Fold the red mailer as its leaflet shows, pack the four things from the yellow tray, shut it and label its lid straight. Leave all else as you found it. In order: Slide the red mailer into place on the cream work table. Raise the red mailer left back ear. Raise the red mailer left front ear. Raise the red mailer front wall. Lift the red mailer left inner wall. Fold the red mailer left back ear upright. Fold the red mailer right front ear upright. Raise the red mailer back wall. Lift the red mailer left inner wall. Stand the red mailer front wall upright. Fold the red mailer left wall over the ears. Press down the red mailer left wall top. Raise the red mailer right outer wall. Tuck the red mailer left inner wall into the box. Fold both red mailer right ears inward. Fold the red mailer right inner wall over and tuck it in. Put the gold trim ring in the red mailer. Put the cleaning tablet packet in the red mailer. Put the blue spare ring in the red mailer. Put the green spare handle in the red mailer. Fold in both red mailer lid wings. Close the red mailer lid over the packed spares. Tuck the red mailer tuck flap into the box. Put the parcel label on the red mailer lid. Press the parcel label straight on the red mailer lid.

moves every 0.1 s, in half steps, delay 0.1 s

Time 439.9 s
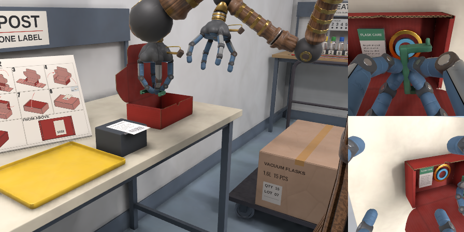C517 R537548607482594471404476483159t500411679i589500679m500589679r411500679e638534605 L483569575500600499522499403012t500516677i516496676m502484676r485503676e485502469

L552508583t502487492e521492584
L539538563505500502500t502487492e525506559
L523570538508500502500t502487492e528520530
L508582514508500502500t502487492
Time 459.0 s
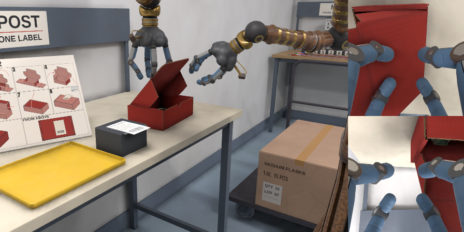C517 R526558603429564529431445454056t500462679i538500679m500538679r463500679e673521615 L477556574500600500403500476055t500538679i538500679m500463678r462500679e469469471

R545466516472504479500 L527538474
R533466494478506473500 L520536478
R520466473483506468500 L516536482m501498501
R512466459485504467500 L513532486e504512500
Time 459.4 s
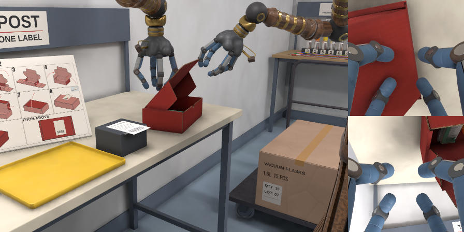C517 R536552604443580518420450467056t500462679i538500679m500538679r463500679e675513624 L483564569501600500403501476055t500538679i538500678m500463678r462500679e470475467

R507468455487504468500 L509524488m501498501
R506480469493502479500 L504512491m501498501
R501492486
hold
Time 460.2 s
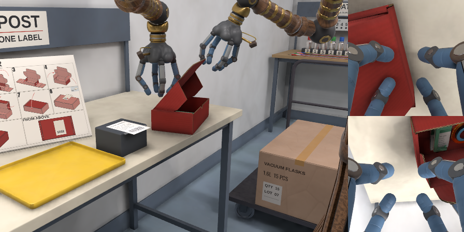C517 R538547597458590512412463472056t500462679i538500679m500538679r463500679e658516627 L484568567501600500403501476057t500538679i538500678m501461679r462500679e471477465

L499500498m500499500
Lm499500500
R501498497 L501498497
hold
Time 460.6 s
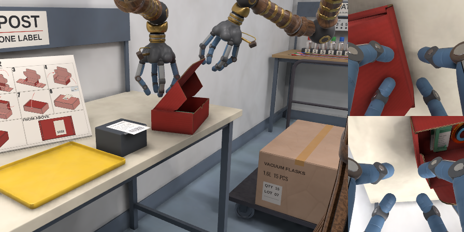C517 R538547597458590512411463472056t500462679i538500679m500538679r463500679e658516627 L484568567501600500403501476057t500538679i538500678m500461679r462500679e471477465

hold
Lm501500500
R517508489504502503500
R546524472510506506500 Lm501500499
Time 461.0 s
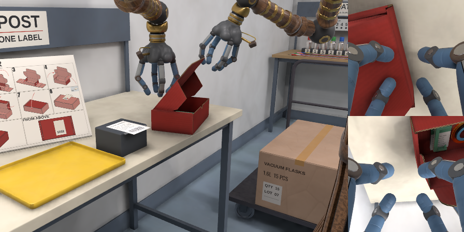C517 R538547597458590513412463472056t500462679i538500679m500538679r463500679e658516627 L484568567501600500403501476056t500538679i538500678m500462679r462500679e471477465

R569532460516508509500
R576534456516508509500 L503498496
R566542453516506509500
R547552447515506510500e515490503
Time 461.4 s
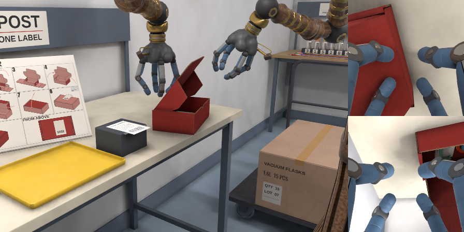C517 R552554590453585525413460472056t500462679i538500679m500538679r463500679e671515624 L484568567501600500403501476056t500538679i538500678m500463678r462500679e471477465

R521556443512504509500e479502507 Lm500499501
R492558443508502507500e459524491
R475556445506500506500e435526497
R472550449504500507500e411508521
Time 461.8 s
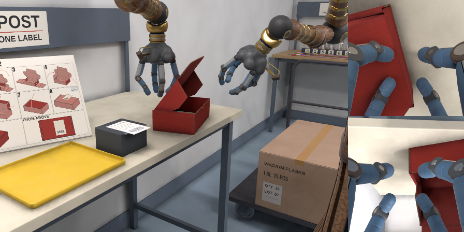C517 R554567578448579534415456471056t500462679i538500679m500538679r463500679e670516623 L484568567501600500403501476056t500538679i538500678m500462679r462500679e471477465

R475546454504500507500e399498528
R472548454504500507500e397502515
R469554446504500507500e403516493
R464554442504500507500e426534468
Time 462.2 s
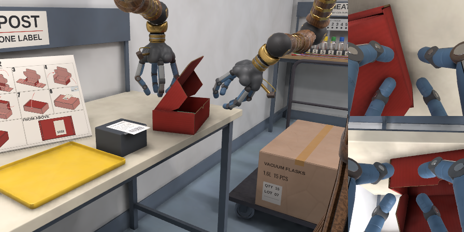C517 R547578568444574536417452470056t500462679i538500679m500538679r463500679e649517627 L484568567501600500403501476056t500538679i538500678m500462679r462500679e471477465

R461550441504498507500e452544449
R461540446503498505500
R464526451 Lm501500500
R468518458500500500500
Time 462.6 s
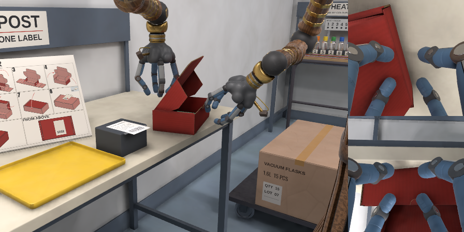C517 R538588556441571538420450468056t500462679i538500679m500538679r463500679e637526618 L484568567501600500403501476056t500538679i538500678m500462679r462500679e471477465

R472512465
R483506477
hold
hold
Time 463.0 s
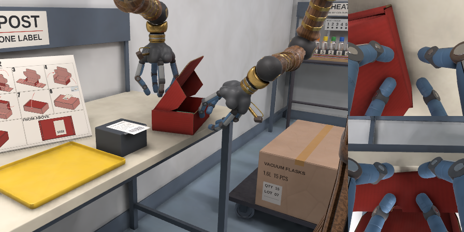C517 R533590550441571539419450468055t500462679i538500679m500537679r463500679e632532609 L483568567501600500403501476055t500538679i538500678m500463679r462500679e471477465

hold
Rm499501500
Lm500498501
hold
R503498501
hold
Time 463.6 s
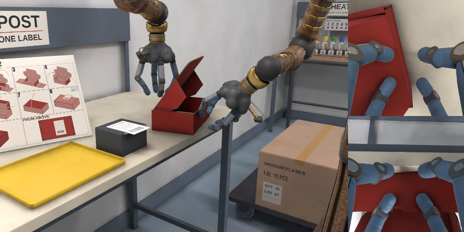C517 R533590550441571538420450468056t500462679i538500679m500537679r463500679e632531609 L484568567501600500403501476055t500538679i538500678m500463679r462500679e471477465

hold
hold
R498500501 L503496501m501498500
R493500504 L505494502
R486498508 L506490506
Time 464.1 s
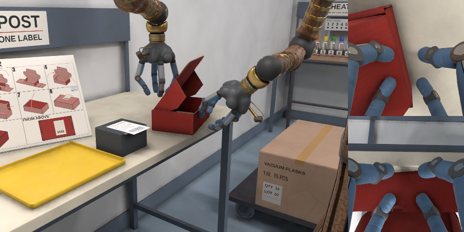C517 R533590551441571538420450468056t500462679i538500679m500538679r463500679e632531609 L484568567501600500403501476056t500538679i538500678m500463679r462500679e471477465

R479498511 L506486511
R472500515m499502501 L503482514
R467500518m498503501 L501480515
R463498520 L500478516m502497501
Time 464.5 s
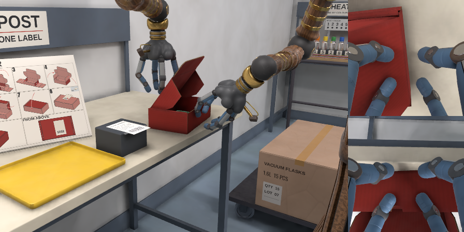C517 R528590553441571538420450468054t500462679i538500679m501536678r463500679e631531609 L484565570501600500403501476055t500538679i538500678m499463679r462500679e471476468

R461498524m497504502 L498476517
R460500522 L495476516i501499501
R460498522m497505502 L492476515i501499501
R461498521r499501501 L490478510m501497500
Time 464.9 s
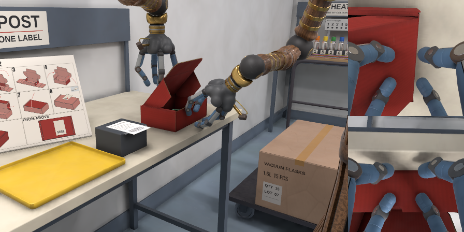C517 R520590557441571538419450468054t500462679i538500679m500536678r463499678e629531609 L483560574500600500403500476055t500538679i537501678m500463679r462500679e471474471

R463498520m498505502 L489482504
R469498519r498502501 L489488501i502498501
R475498513 L495492498m501498501
R484498509m498505501 L500498496i503498502
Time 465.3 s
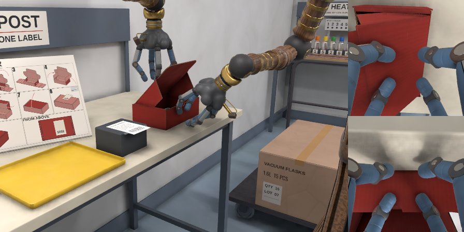C517 R512590562441571538419450468055t500462679i538500679m500537679r463500679e627531608 L480557576501600500403501476057t500538679i536501678m500462678r462500679e470472472

R491498505r498501500 L507504492
R495498503 L513512486
Rr500499500 L516520484e501506493
L519524485m501499501
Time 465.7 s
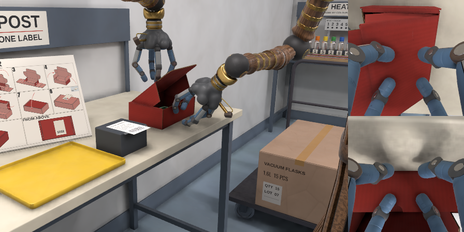C517 R509590563441571538419450468056t500462679i538500679m500538679r462501679e626531608 L481557574501600500403501476057t500538679i537500679m500461679r462500679e470472471

Rm498504501 L519522485i503499500
L517524486
L512522489i504499500
L508512493m501499501
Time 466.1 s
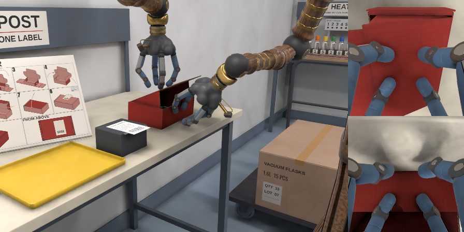C517 R509590563441571538420450468057t500462679i538500679m500539679r462500679e626531608 L484563571500600500403501476056t500538679i537500679m500462679r462500679e470474469

hold
Rm499502501 Lm501499500
hold
R505498497t500497500i503500500m500504501r497500500 Li501500501
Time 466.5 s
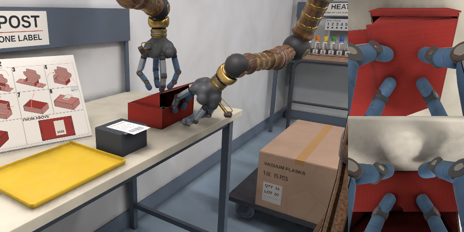C517 R509590563441571538420450468058t500462679i538500679m499540679r462500679e626531608 L485564571500600500403501476056t500538679i539500679m500462679r462500679e471475469

R521494489500496500500t500492500i509500500m500511500r492500500
R539490479500494500500t500487500i514500500m500517500r486500500
R553482471499496498500t500484500i517500500m501516499r483500500 L504500498
R561476469496498493500t500482500i518500500m501515499r482500500e521498505 L504502498499500503500i501500501
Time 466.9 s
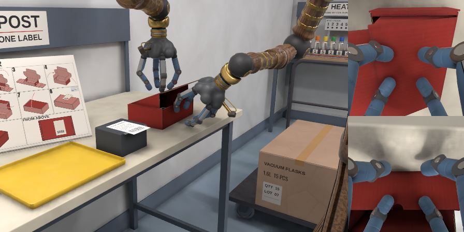C517 R513589561440571537420450466075t500454679i545500679m499549680r455500679e627530610 L485564571501600500403501476056t500538679i539500679m501462679r462500679e471475469

R556472474494500489500t500482500i518500500m501514499r482500500 L505506497m499500500
R549472480493500488500t500482500i519500500m500516500r481500500 L507510496i501500501
R538466486493500488500t500483500i519500500m500517500r481500500 L508516493
R529458491492502486500t500486500i516500500m500515500r484500500 L508522493i501499500
